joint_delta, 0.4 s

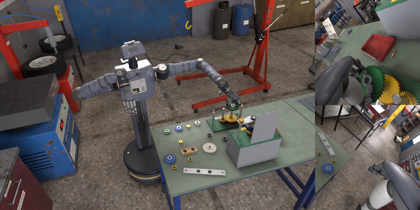R joints 116 39 -76 108 -96 99 -112, 493 -127 411, 0 0 -100, 100 0 0, 96, tips 15 -12 123, 21 106 124, 4 106 125, -13 107 122, -28 104 102. L joints 70 89 -71 92 58 -67 58, 490 626 159, 0 1 -100, -67 -74 -1, 12, tips 18 -28 107, 18 -65 108, 6 -45 63, -11 -43 56, -22 -41 51. Torso joints 714. Base. Camera 1597 -272 1230, -77 21 -60, 33 94 -9

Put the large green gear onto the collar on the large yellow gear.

R500501500502500500501500 L485508491503503535517488t501476487i505523485m500500500r500500500l500500500 B500500500
